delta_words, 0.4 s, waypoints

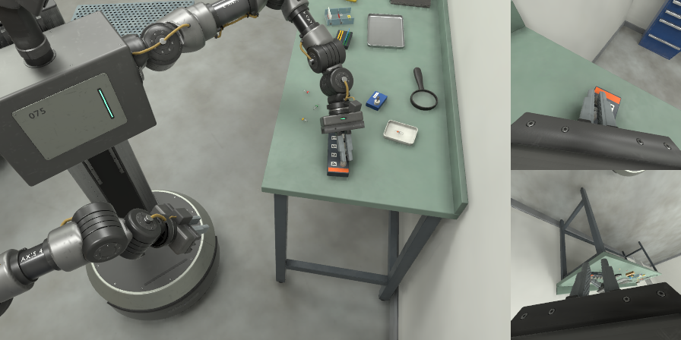R -174 861 459, 42 76 49, -69 -8 72, 20. L 209 943 706, 12 63 -76, -99 1 -15, 8. Camera 1811, -4 81 58, 100 5 0

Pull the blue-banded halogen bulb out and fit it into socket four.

R right 1 tipaway 0 L up 7 near 1 cw 2 close 7
